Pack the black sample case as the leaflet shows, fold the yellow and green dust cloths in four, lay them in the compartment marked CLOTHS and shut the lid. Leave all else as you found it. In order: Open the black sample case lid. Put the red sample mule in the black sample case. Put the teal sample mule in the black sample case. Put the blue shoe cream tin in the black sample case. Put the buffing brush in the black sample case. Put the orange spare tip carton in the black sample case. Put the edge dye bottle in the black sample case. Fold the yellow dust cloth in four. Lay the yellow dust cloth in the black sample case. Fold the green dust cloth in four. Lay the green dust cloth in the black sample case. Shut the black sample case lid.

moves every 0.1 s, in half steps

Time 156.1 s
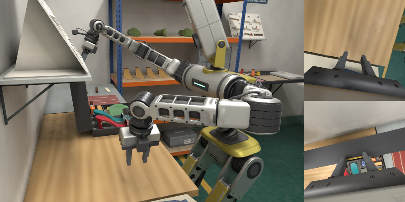C518 R409553562459590486468500595050e487537601 L491604420490596528595500532041e565548384

R499500502500500500490
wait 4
R526498511
R557498521
R584502530500500500500
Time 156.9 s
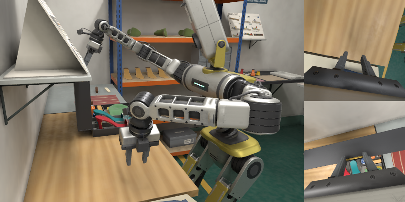C518 R417552564458590486468500595050e490539605 L491604420490596528595500532041e565548384

R596508534500500500500
R600516535
R602524536
R600534535502500497500
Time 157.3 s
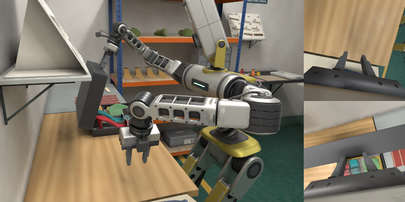C518 R438556571457589486469500595050e502549617 L491604420491596528595500532041e565548384

R597542533502500492500
R594552533506500485500
R592558532507500481500e545554519
R587568529509500477500e540556514
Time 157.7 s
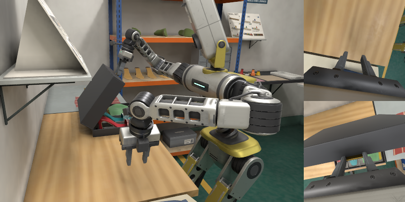C518 R457567578466593489468500595050e513561623 L491604420491596528595500532041e565549384

R581574528507500476500e551550516
R576580525508500474500e562534517
R571588525508502474500e573520517
R561592522509500477500e579504515
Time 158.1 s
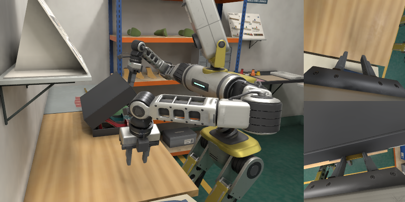C518 R473585583482598494469500595050e525570627 L491604420490596528595500532041e565548384

R555592518508500479500e577494514
R542586515505500484500e570482510
R531576511504502489500e556482507
R521564508502500492500e534490501
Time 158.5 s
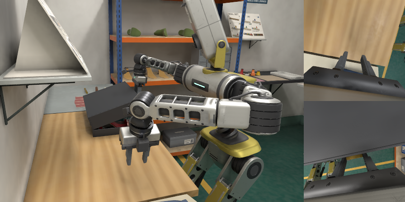C518 R481602586491600497468500595050e541567629 L491604420490596528595500532041e565548384

R518554506501500494500
R513550505503502495500
R511548504503502495500
R510546503
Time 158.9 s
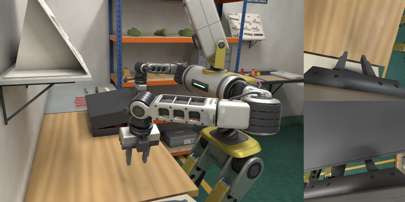C518 R484614587494600498468500595050e545566629 L491604420490596528595500532041e565549384

R508540502502500497500
R506532501503500495500e497502501
R505526503
R505526503
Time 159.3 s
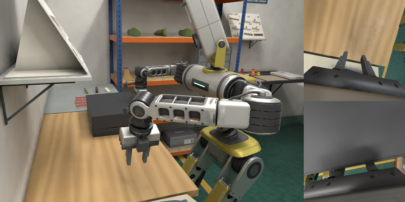C518 R484619587495600499468499595050e546566629 L491604420490596528595500532041e565548384

R505526503500502496500
R505520503
hold
R503512502
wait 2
R503510502
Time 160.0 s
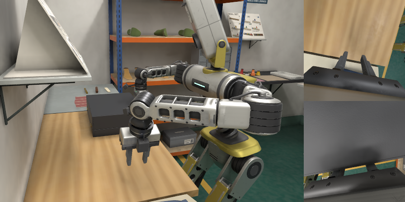C518 R484621587496600499469500595050e546566629 L491604420490596528595500532041e565548384

R503508502500500496509
hold
R502502501501500498520
hold
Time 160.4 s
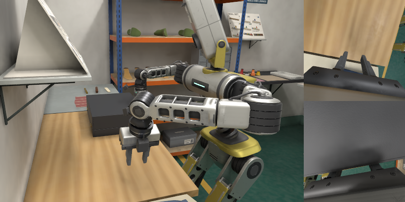C518 R485622587497600499469500595070e546566629 L491604420490596528595500532041e565548384

R500492500
R502466501
R503438502
R507414511
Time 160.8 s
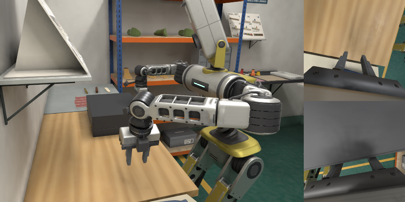C518 R485617587497600499469500595070e546565629 L491604420490596528595500532041e565548384

R508402526
R496408551e511468502
R482424571e514448504
R479442569e512444500 Le500498500
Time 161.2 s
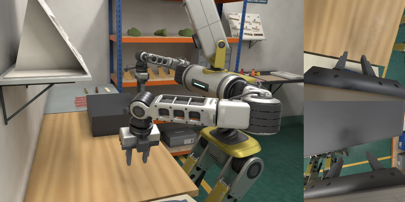C518 R485596597497600499469500595070e548560629 L491604420491596528595500532041e565548384

R482458555e508450498
R489478531
R496492511
hold
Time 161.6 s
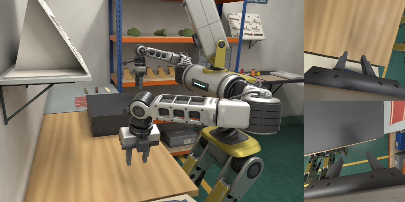C518 R482590604497600499468500595070e549554629 L491604420490596528595500532041e565548384

hold
hold
hold
hold
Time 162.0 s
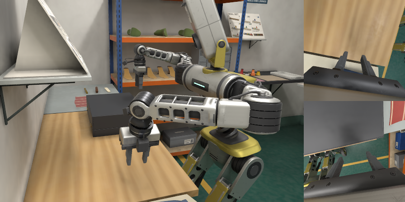C518 R482590604497600499469500595070e549554629 L491604420490596528595500532041e565548384

hold
hold
hold
hold
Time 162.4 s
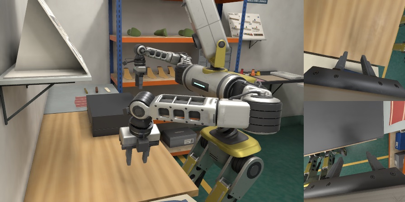C518 R482590604497600499469500595070e549554629 L491604420490596528595500532041e565548384

done
